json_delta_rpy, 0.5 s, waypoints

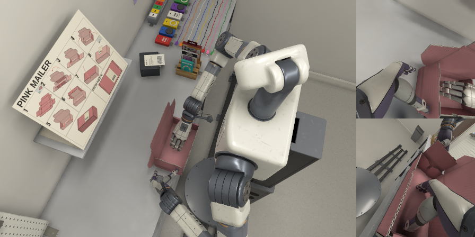R 290 -74 775, 8 2 -100, 8 100 2, 96, tips 17 -11 122, 21 106 124, 4 105 125, -13 107 122, -28 105 102. L 306 135 844, -8 -82 -56, -82 -27 50, 96, tips 17 14 123, 20 -102 125, 4 -106 125, -13 -107 122, -28 -104 102. Base. Camera 164 412 2122, 13 -40 -91, -94 -33 1

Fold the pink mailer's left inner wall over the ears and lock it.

{"right": {"position": {"x": -1.6, "y": -3.7, "z": -10.5}, "rotation": {"roll": -1.4, "pitch": 0.7, "yaw": 0.1}, "grip": 0.91, "thumb": {"thumb_x": -0.5, "thumb_y": 3.4, "thumb_z": 0.7}, "index": {"index_x": 0.0, "index_y": 0.1, "index_z": 0.0}, "middle": {"middle_x": 1.0, "middle_y": -3.0, "middle_z": 2.0}, "little": {"little_x": 0.1, "little_y": 0.2, "little_z": 0.1}}, "left": {"position": {"x": -1.6, "y": -39.0, "z": -7.5}, "rotation": {"roll": 18.0, "pitch": -4.9, "yaw": 2.3}, "thumb": {"thumb_x": -0.4, "thumb_y": -0.6, "thumb_z": 0.2}, "index": {"index_x": 0.6, "index_y": -3.9, "index_z": -1.2}, "middle": {"middle_x": -0.1, "middle_y": -0.1, "middle_z": 0.8}, "ring": {"ring_x": -0.3, "ring_y": -0.2, "ring_z": -0.1}, "little": {"little_x": 0.0, "little_y": -0.2, "little_z": 0.1}}}
